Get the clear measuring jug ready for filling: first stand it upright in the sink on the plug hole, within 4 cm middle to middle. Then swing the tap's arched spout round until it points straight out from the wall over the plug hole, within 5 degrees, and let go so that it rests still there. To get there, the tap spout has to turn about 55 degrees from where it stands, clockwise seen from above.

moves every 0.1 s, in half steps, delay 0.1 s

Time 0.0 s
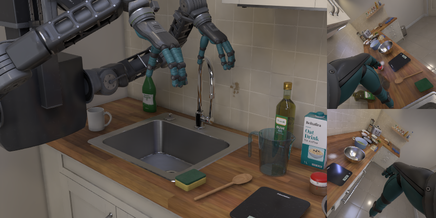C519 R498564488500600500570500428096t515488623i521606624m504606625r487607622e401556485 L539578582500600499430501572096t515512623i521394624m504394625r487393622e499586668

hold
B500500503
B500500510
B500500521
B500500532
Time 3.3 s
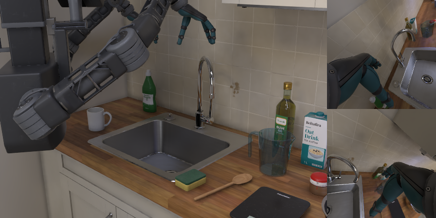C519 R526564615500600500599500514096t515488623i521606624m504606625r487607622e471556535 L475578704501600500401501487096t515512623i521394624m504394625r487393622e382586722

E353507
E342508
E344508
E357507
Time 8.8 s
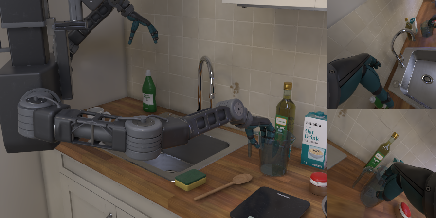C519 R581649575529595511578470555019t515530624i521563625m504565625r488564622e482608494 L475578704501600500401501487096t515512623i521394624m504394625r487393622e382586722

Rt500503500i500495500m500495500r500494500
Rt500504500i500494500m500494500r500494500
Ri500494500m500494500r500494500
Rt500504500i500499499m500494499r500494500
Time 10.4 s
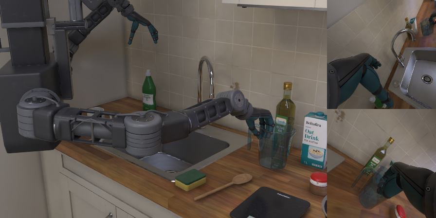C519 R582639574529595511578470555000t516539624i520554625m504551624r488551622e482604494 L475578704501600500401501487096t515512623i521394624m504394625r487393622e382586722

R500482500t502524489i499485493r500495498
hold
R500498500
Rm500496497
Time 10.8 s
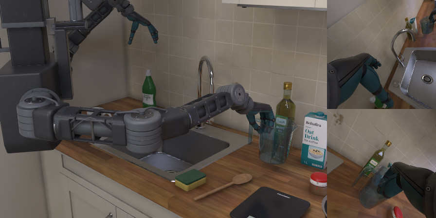C519 R582636574529595511578470555000t516540623i519554625m505551624r487551622e482602494 L475578704501600500401501487096t515512623i521394624m504394625r487393622e382586722

hold
R500500500
hold
Rt501523489i502485493m500496498
R502500500
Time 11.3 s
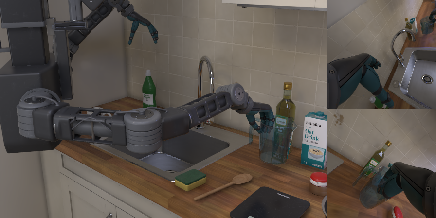C519 R581636575529595511578470555000t516540623i518554625m505551623r487550622e482602494 L475578704501600500401501487096t515512623i521394624m504394625r487393622e382586722

hold
Rt498523489i498486494r501495498
hold
hold
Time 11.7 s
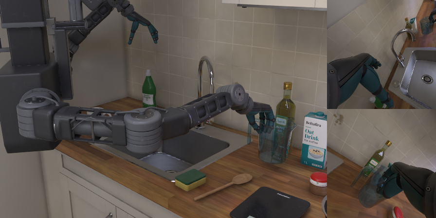C519 R582636575529595511578470555000t518539623i523554625m504550623r487551622e482602494 L475578704501600500401501487096t515512623i521394624m504394625r487393622e382586722

R487498505500498500500
R471498512500494500500
R444498523500490500500
R421500532500488500500
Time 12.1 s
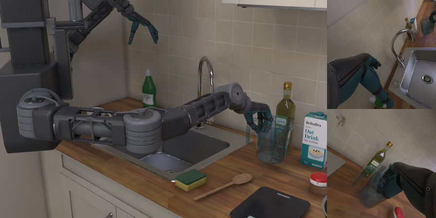C519 R579636576528595511577470556000t517540623i521554625m504550623r487550622e482602493 L475578704501600500401501487096t515512623i521394624m504394625r487393622e382586722

R403498540500484500500t497522490i499485493r501494497
R397498543500482500500
R394498547500482500500
R393498551500482500500
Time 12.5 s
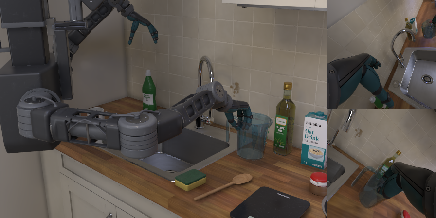C519 R561636583527595514571470564000t517539623i522554625m504550623r487550622e479602486 L475578704501600500401501487096t515512623i521394624m504394625r487393622e382586722

R394498555500480502500
R398498556500480502500
R401498562500480502500
R404498567500482500500
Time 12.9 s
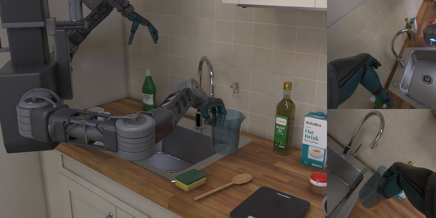C519 R540636594525595517562471573000t517539623i522554625m504550623r487550622e478602484 L475578704501600500401501487096t515512623i521394624m504394625r487393622e382586722

R408496574500482500500
R412496577500482500500t496522490m500497499r502494497
R419496583500482502500
R424498588500482502500
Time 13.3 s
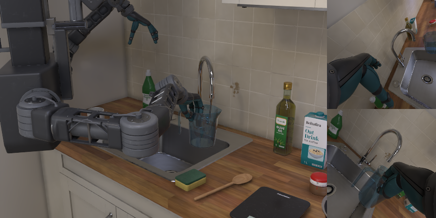C519 R521635609523595520553471580000t517539623i522554625m504550623r487550622e481603490 L475578704501600500401501487096t515512623i521394624m504394625r487393622e382586722

R427504593500482500500
R429512593500480500500
R434530588502478500500
R442550578502476500500
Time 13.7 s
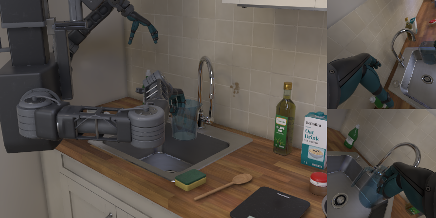C519 R506637627519596522542472586000t517539623i522554625m504550623r488550622e485603504 L475578704501600500401501487096t515512623i521394624m504394625r487393622e382586722

R457578558500478500500t495522490
R472598537500478500500
R486612517500480500500
R495616505500482500500
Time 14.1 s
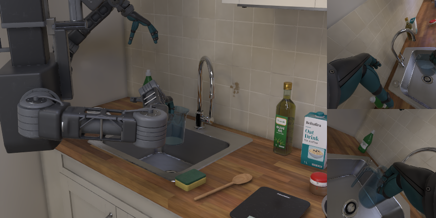C519 R496651640515596524528472592000t517539623i522554625m504550623r488550622e486610514 L475578704501600500401501487096t515512623i521394624m504394625r487393622e382585722

R500618500502484500500
R502616498502488500500
R500606498500492500500
R500588500
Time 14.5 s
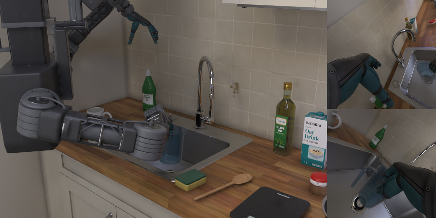C519 R496674640512596526518472594000t517539623i522554625m504550623r488550622e484620515 L475578704501600500401501487096t515512623i521394624m504394625r487393622e382586722

R500562498t494522490i498485493r501494497
R500542498
R500528500
R500522500
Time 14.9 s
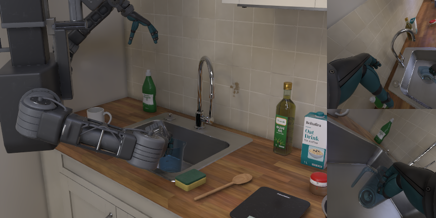C519 R496689640512596526516473595000t516539623i521554625m504550623r488550622e482627517 L475578704501600500401501487096t515512623i521394624m504394625r487393622e382586722

R500510500
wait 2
R500504500t496516493i500488495r501496498
Rt498506498i500496498m500499499r500499499
Rt500499500i500501500m500501500r500501500
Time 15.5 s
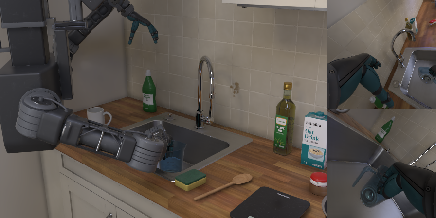C519 R496691640512596526516472595000t517539623i521554625m504550623r488550621e481629517 L475578704501600500401501487096t515512623i521394624m504394625r487393622e382586722

Rt500497500i499503500m500504500r500503500
Rt499495500i500505500m500505500r500505500
R500502500t498488500i500512500m500514501r500514500
Rt499490501i500512501m500513502r500509499
Rt499494501i500507501r500510500
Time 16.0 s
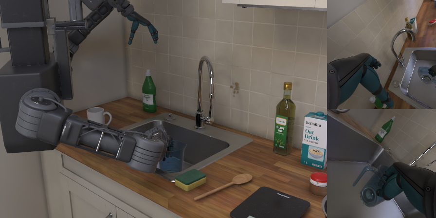C519 R496692640512596526516472595011t516533624i521560625m504557623r488557621e481629517 L475578704501600500401501487096t515512623i521394624m504394625r487393622e382586722

Ri500501500
hold
R500498500t500496500i500504500m500505500r500506500
R500488500t500487500i500513500m500514500r500512500
